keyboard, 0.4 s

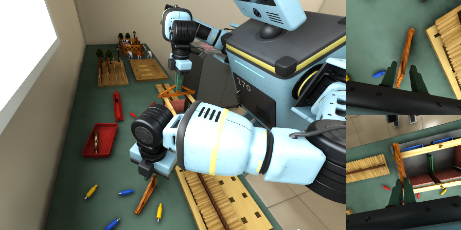R 44 324 615, 0 100 0, 33 0 -94, 5. L -26 437 253, -1 100 0, 90 0 -43, 30. Base. Camera 1281, 4 62 79, 100 -7 0

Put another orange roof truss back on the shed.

R> f1 z25 L> x30
